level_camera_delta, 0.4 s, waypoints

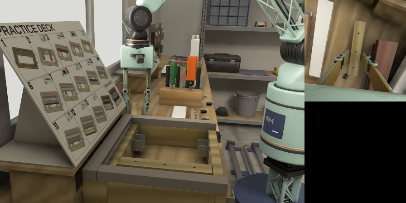R -51 344 1080, 0 100 0, -100 0 -2, 49. Base. Camera 388, 1 28 96, 100 -3 0

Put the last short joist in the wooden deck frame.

R500499500500500500460 B500500500
